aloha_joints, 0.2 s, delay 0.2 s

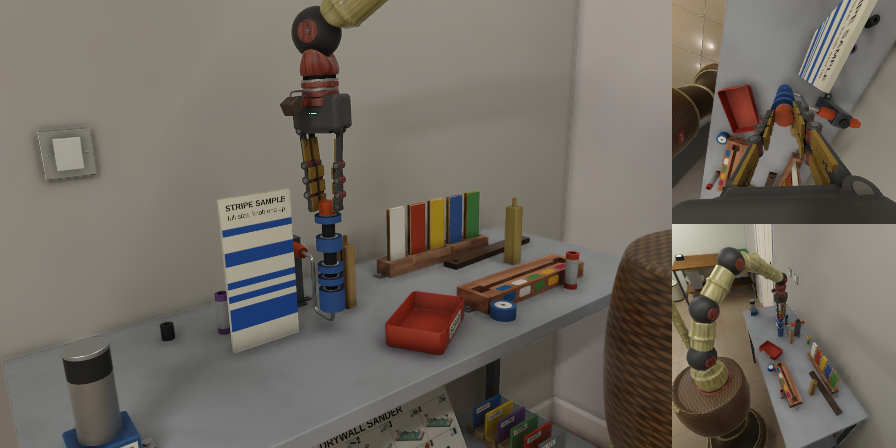R joints -28 23 19 83 0 57 103, 589 299 246, -1 -1 -100, 96 26 -1, 30. Torso joints 296. Camera -116 905 442, 72 -64 -25, -67 -74 -4
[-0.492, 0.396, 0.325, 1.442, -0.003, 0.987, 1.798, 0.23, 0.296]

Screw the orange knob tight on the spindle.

[-0.491, 0.391, 0.333, 1.442, -0.004, 0.978, 2.696, 0.18, 0.296]
